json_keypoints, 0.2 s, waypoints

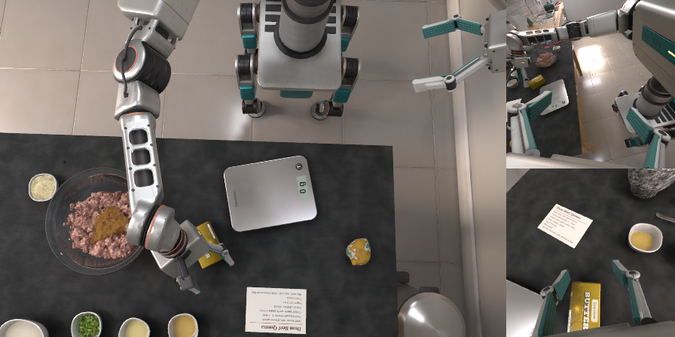R 862 -238 65, 38 34 -86, 66 -75 0, 88. L 419 170 295, -4 -80 -60, -90 29 -33, 144. Camera 779 -134 992, -18 -2 -98, -4 100 -1
{"right": {"points": [815.6, -279.0, 167.6, 825.7, -197.8, 64.5, 897.6, -279.0, 64.5]}, "left": {"points": [423.5, 266.3, 366.8, 345.1, 193.9, 268.1, 492.4, 146.2, 322.4]}}

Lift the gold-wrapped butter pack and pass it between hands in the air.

{"right": {"points": [771.7, -286.3, 187.5, 788.8, -210.0, 81.5, 848.0, -300.8, 81.2]}, "left": {"points": [423.6, 266.0, 366.7, 345.3, 193.7, 267.9, 492.5, 146.0, 322.2]}}
